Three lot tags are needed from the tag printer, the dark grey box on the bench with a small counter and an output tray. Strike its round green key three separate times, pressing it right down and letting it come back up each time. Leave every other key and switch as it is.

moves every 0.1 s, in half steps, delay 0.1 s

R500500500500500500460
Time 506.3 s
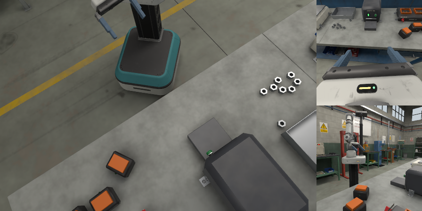C568 R459649374555555437426497433110e434541465

R508500489501500501460
R522502469503502503460
R539504446506502503460
R551506427507504504460
R557506416509504506460
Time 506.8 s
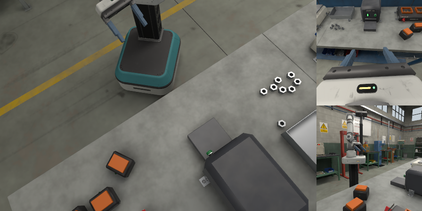C568 R466650364552559438425498434074e436542459

R561508414509504506460
R561510414507504504460
R560510413507506504460
R560512413509506506460
R561514414509504506462
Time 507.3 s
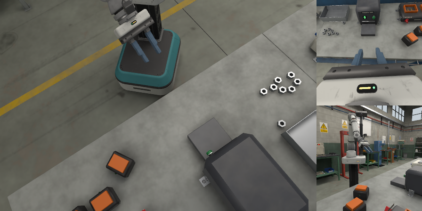C568 R481652344548565441423499437034e441547445

R561516414506504506500
R560518413506504506500
R558522414509504506500
R558524414509504506500
R557528416509506506500
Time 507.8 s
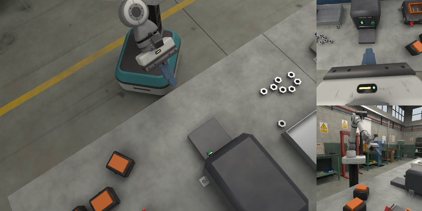C568 R496657322542572444420500439000e451557428

R557534419507506504500
R556542420507504504500
R553548423509504506500
R542546434507504504500
R531540454504504504500
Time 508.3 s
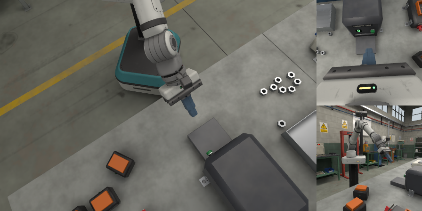C568 R512669300536578449418500443000e463580408

R515526476
R506510491
hold
hold
hold
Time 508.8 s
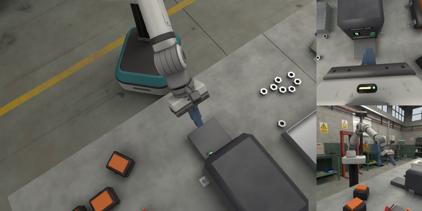C568 R514672297535579449417500444000e465585405

hold
R501522484
R502546469
R509566453
R513562446
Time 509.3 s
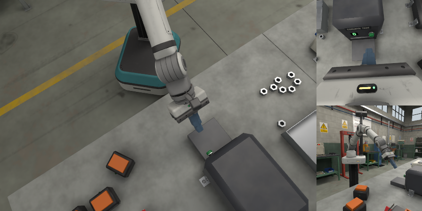C568 R514678292534579449417500444000e466589402

R519546449
R521528453500500500500
R521510464
R517502474
R514498483
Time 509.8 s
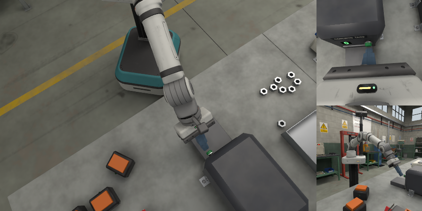C568 R519687280534579449417500444000e469612394

R510500487
hold
hold
R494500509
R488500521
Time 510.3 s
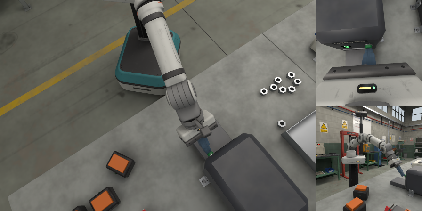C568 R520687280534579449417500444000e469613393

R488500521
R493498510
hold
hold
hold
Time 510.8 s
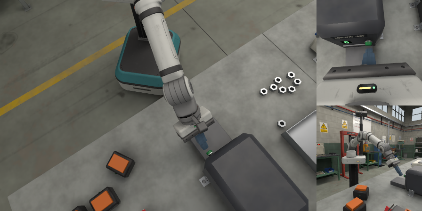C568 R518687282534579449417500444000e469608394

hold
hold
hold
hold
R506498511
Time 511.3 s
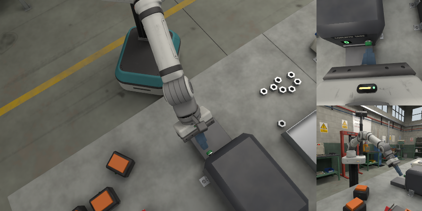C568 R518687282534579449417500444000e469608394

R514500520
R523502522
R529508519
R530514512
R530516507
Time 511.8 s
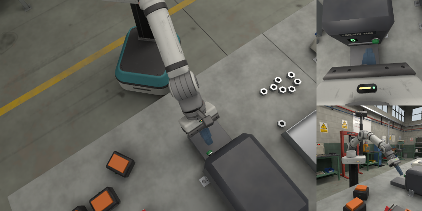C568 R524688287534579449417500444000e472606396

R527522501
R523526497
R517528494
R511526494
R507520496
